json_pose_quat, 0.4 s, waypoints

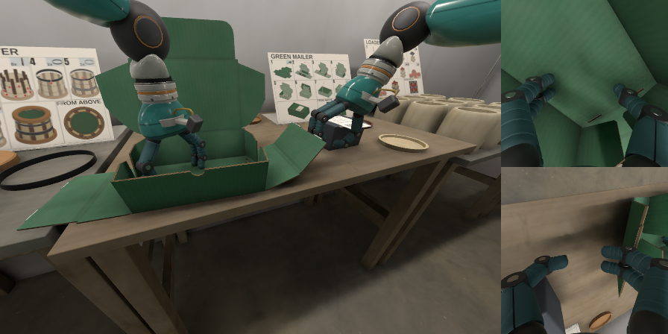R 502 -296 835, 8 39 -92, -1 92 39, 42, tips 0 -30 129, 12 29 130, -12 29 130. L 522 46 799, 1 -1 -100, -70 71 -1, 86, tips 0 52 145, 12 -51 147, -12 -51 146. Base. Head -15 31. Camera 189 -23 994, 83 -22 -51, -26 -97 0
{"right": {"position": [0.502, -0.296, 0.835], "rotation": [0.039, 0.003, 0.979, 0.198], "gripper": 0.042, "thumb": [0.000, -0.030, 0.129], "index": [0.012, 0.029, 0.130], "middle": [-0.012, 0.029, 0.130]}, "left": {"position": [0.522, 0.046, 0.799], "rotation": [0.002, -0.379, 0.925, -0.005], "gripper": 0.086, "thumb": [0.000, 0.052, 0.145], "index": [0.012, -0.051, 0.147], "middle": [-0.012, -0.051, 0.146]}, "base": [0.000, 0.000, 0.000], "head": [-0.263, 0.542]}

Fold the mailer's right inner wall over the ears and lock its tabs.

{"right": {"position": [0.504, -0.254, 0.844], "rotation": [0.040, 0.003, 0.979, 0.199]}, "left": {"position": [0.520, 0.047, 0.789], "rotation": [0.001, -0.378, 0.926, -0.003], "gripper": 0.071, "thumb": [0.000, 0.047, 0.147], "index": [0.012, -0.050, 0.147]}, "base": [0.000, 0.000, -0.001], "head": [-0.261, 0.542]}
